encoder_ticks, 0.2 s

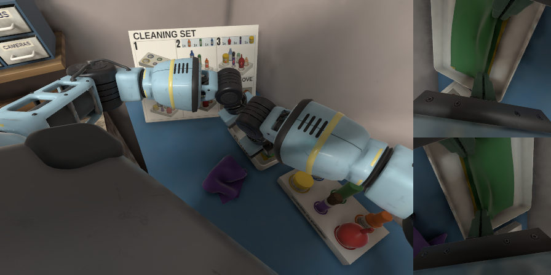R joints 112 -9 -102 70 63 -85 21, 552 80 14, 38 -18 -91, 81 -42 42, 2. L joints 99 42 -81 96 62 -64 -61, 609 184 14, 38 -19 -91, -80 42 -42, 2. Torso joints 370. Base. Head 36 52. Camera 188 44 484, 50 36 -79, 59 -81 0
3325,1946,888,2841,2763,1082,2285,2,3172,2523,1128,3136,2754,1317,1350,2,370,0,0,2048,2458,2640

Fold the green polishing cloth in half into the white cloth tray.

3323,1944,886,2844,2761,1078,2291,0,3170,2527,1128,3143,2749,1317,1356,0,370,0,0,2048,2457,2640
